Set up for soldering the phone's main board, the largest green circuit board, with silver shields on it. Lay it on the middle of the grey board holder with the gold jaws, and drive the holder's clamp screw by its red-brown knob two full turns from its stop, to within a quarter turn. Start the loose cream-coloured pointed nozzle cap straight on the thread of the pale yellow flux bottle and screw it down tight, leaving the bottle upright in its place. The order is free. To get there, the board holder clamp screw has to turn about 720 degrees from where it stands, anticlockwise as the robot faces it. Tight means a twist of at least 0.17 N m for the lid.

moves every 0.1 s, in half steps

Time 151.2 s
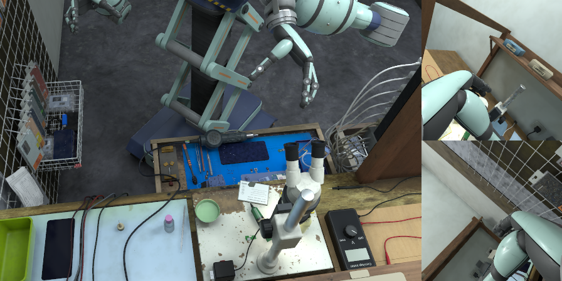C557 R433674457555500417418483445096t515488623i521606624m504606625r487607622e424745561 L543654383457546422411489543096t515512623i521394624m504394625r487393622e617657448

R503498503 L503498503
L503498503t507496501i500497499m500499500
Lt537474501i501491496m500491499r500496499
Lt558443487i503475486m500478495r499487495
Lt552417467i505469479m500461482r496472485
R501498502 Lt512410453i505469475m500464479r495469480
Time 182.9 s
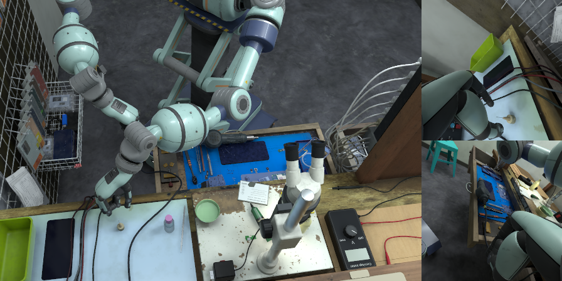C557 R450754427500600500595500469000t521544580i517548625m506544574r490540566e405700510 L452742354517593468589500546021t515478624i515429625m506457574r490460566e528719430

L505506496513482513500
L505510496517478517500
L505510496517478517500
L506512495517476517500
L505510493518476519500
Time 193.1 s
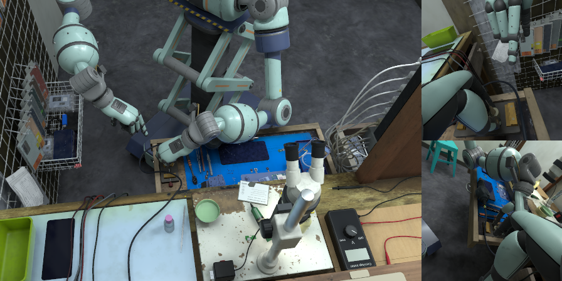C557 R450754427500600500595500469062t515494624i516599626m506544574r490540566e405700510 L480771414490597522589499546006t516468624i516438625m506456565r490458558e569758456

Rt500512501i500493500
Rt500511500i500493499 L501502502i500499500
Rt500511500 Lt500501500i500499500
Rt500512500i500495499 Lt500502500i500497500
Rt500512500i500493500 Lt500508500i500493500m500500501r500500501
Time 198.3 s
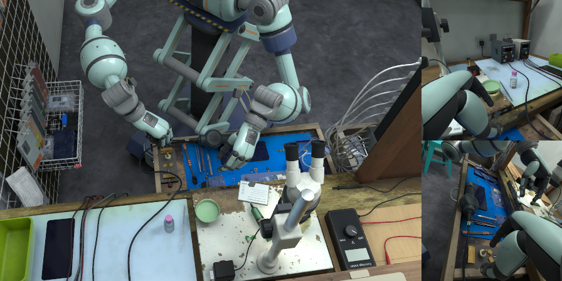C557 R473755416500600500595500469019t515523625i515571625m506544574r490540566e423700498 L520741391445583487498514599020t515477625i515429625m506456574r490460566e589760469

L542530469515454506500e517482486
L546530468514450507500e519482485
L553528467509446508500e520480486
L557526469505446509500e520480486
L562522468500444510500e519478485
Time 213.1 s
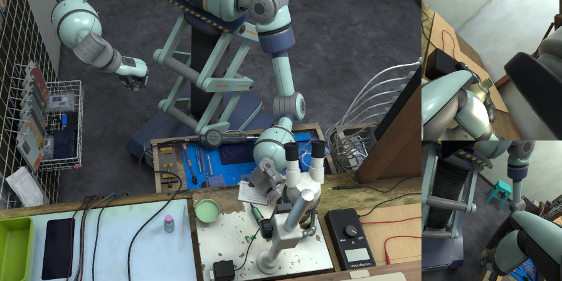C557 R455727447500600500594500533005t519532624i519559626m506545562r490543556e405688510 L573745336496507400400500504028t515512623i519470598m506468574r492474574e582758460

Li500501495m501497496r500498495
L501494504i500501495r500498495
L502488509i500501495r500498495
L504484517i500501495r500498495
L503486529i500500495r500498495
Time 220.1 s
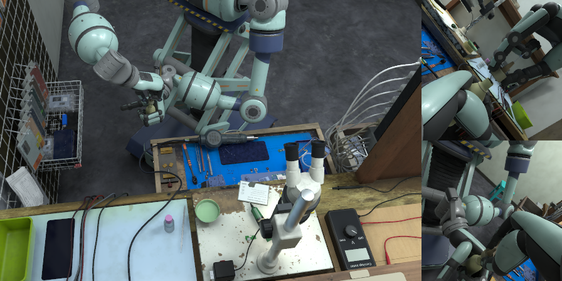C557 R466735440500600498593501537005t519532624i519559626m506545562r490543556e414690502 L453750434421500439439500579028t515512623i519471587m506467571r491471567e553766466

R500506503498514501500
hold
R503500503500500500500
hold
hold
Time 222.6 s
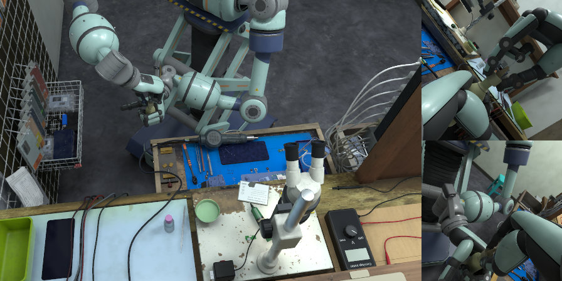C557 R466737440496600497594505533005t520531624i519558626m506545562r490543556e413691503 L453750434421499439439500579029t515512623i519470584m506467571r490470567e553766466

R503500503499500508500
R503500503499500506500
Rt501520494
hold
hold
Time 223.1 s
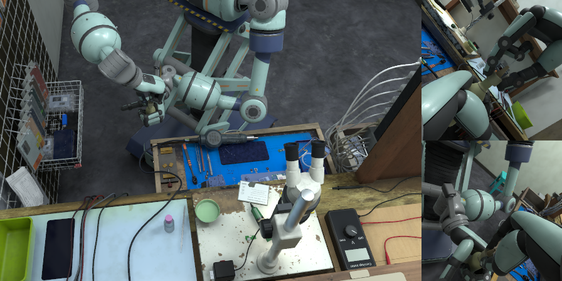C557 R466737440493600497594508533005t520531624i519558626m506545562r490543556e413690503 L453750434421500439439500579029t515512623i519470584m506467571r490470567e553766466

R503500503499500496500
R503500503499500493500
hold
R501500502
R501502502
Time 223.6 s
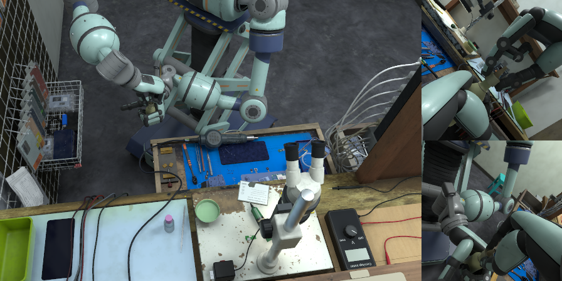C557 R467737440496600497594505533005t520531625i519558626m506545562r490543556e413691503 L453750434421500439439500579029t515512623i519470584m506467571r491470567e553766466

R503504503
hold
R500500503
hold
hold
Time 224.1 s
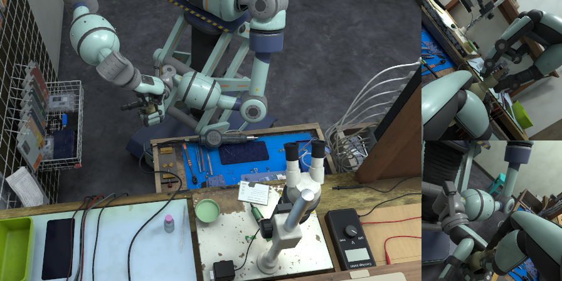C557 R466738440496600497594505533005t520531625i519558626m506545562r490543556e413692503 L453750434421500439439500579029t515512623i519470584m506467571r491470567e553766466

hold
Rt500521493
R503498503
R504498505
hold
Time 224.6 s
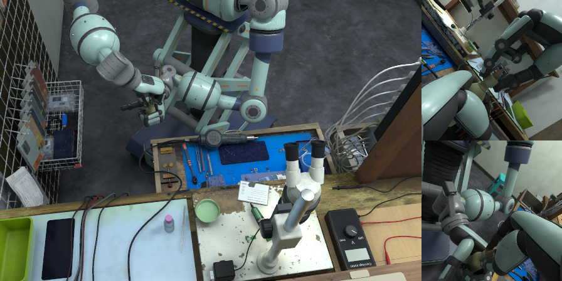C557 R467738440496600497594505533005t518531625i519558626m506545562r490543556e413692503 L453750434421500439439500579029t515512623i519469584m506467571r491470567e553766466

hold
hold
R503502503
R503504503
R501506502
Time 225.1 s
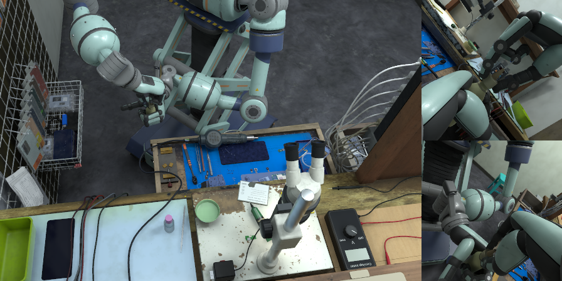C557 R467739440496600497594505533005t518531625i519558626m506545562r490543556e413692503 L453750434421500439439500579029t515512623i519469584m506467571r491470567e553766466

R501504502500502500500 L500498503
R501502504497516500500e492506506
R500502503497532500500
R500502503497540500500
R500502503497542500500e475502520
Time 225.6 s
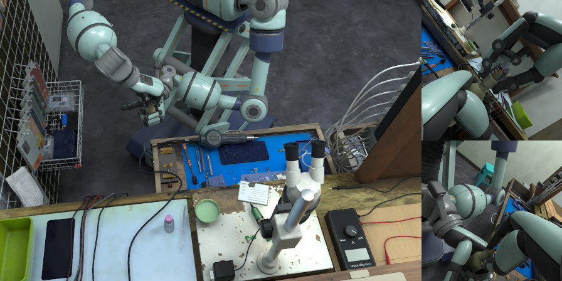C557 R466739440496600496599505511005t518531625i519558626m506545562r490543556e408692507 L453750434420500439439500580029t515512623i519469584m506467571r491470567e553766466

R501502502494540499500
R501502502494540499500
R500500503496542498500t503520493
R500502503497542500500
R501502502497540500500e487488513
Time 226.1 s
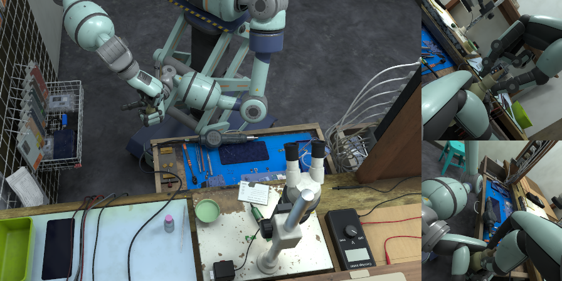C557 R466739440495600494597504475005t518531625i519558626m506545562r490543556e401689513 L453750434420500439439500580029t515512623i519469584m506467571r491470567e553766466

R501502502497540500500
R500502503494542499500
R500502503494542499500
R500502503497540500500
R501502502497538500500
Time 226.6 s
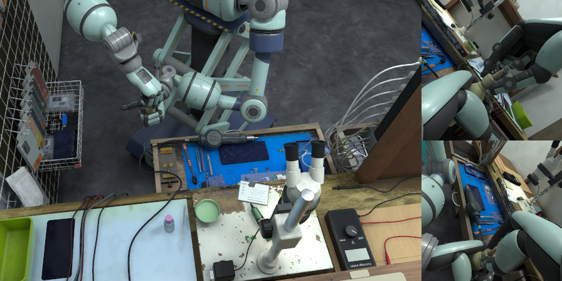C557 R466739440493600494581502442005t519531624i519558626m506545562r490543556e397682518 L453750434420499439439500580029t515512623i519469584m506467571r491470567e553766466

R503502503497524500500
hold
R500502503500502500500
R500502503500502500500
hold
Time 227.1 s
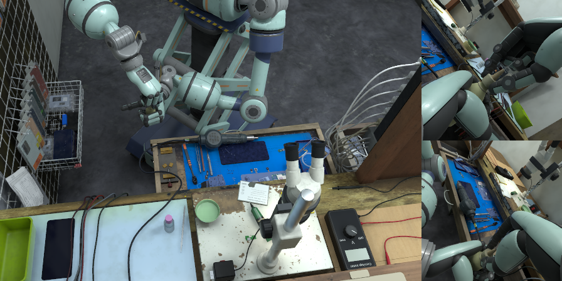C557 R466739440493600493577501436005t519531624i519558626m506545562r490543556e397680518 L453750434420500439439500580029t515512623i519469584m506467571r491470567e553766466

R503502503
R503502503500502500500
R501502502498516501500
R500502503497532500500e503484500
R501502504497540500500
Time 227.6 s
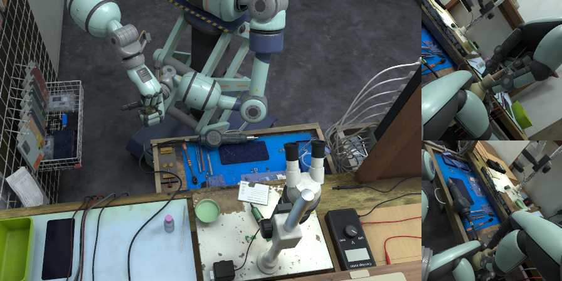C557 R466739440492599493566500425005t519531624i519558626m506545562r490543556e397677519 L453750434420500439439500580029t515512623i519469584m506467571r491470567e553766466

R501502504496542501500
R501502504496542501500
R500502503497540500500
R500502503497540500500
R503502503496542501500
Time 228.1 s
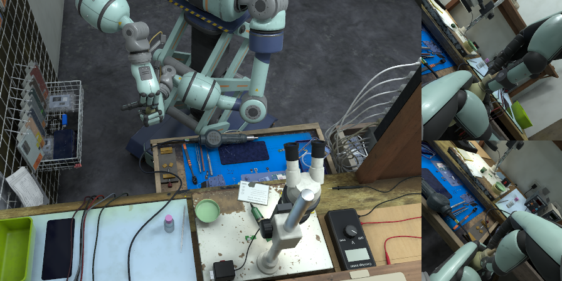C557 R465739440490599494535497406005t519531624i519558626m506545562r490543556e399674518 L453750434421500439439500579029t515512623i519469584m506467571r491470567e553766466

R503502503496542501500
R501502502496542501500
R501502504497540500500
R501502504496540498500
R501502504494542499500e522506477
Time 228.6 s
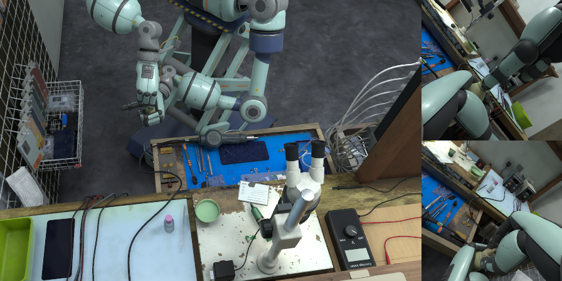C557 R465739440489599494499494400005t518531624i519558626m506545562r490543556e403675513 L453750434421500439439500579029t515512623i519469584m506467571r491470567e553766466

R501502502496542501500
R503500503496542501500
R503502503497542500500
R500502503497540500500
R500502503496540501500
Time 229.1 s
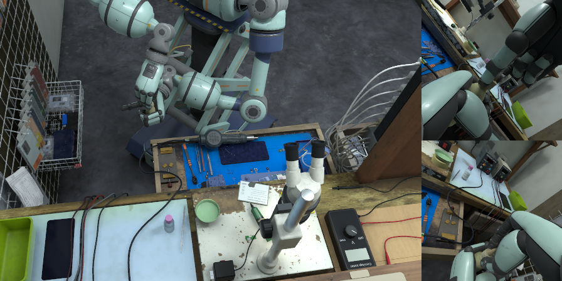C557 R465739441487599496463491408005t518531624i519558626m506545562r490543556e410675507 L453750434421500439439500579029t515512623i519469584m506467571r490470567e553766466

R503500503496542501500e531510475
R503500503497542500500
R503500503497542500500
R503502503496538501500
R501502502497524503500
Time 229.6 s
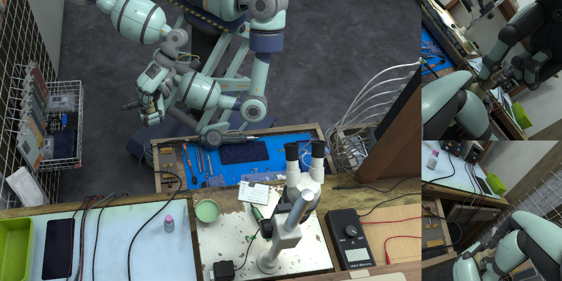C557 R465739441486599497433489426005t518531624i519558626m506545562r490543556e418677501 L453750434421500439439500579029t515512623i519469584m506467571r491470567e553766466

R500500503498510501500
hold
hold
Rt502515496i500484494
Rt501505499i500495499
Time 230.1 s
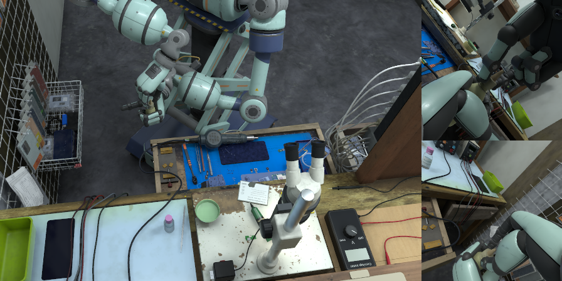C557 R465739441486599497432489428005t518531624i518559626m506545562r490543556e419677500 L453750434421500439439500579029t515512623i519469584m506467571r490470567e553766466

Rt500499500i501500500
Ri501501500
Rt500499500
Rt500499500i500501500
Rt500497500i500502500
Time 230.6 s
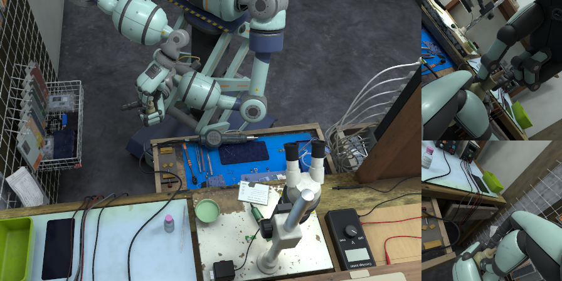C557 R465739441486599497432488428009t518529625i519561626m506545562r490543556e419677500 L453750434421500439439500579029t515512623i519469584m506467571r491470567e553766466

R503500503t499493499i499508499m500499503r500499503
Rt498491499i498511499m500499506r500499505
Rt497492500i497511500m500500507r500499505
Rt498496500m500500506r500499506
Ri498502500m500500506r500499505
